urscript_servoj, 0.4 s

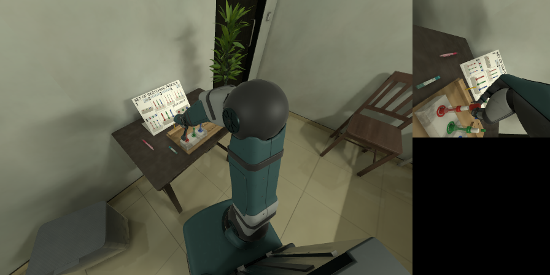R joints -9 11 124 -3 -32, 583 80 184, 31 -28 -91, 82 57 10, 0, tips 15 36 124, 16 59 125, 7 44 63. Torso joints 529. Base. Camera 14 148 728, 62 -21 -75, -32 -95 0
servoj([-0.1618, 0.1867, 2.1581, -0.0445, -0.5672])
rq_move(255)
set_thumb([0.015, 0.036, 0.124])
set_index([0.016, 0.059, 0.125])
set_middle([0.007, 0.044, 0.063])
set_torso([0.529])
set_base([0.000, 0.000, 0.0000])

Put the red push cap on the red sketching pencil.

servoj([-0.1629, 0.2057, 2.1681, -0.0736, -0.5666])
set_thumb([0.016, 0.046, 0.121])
set_index([0.017, 0.049, 0.122])
set_middle([0.006, 0.044, 0.063])
set_base([0.000, 0.000, -0.0001])
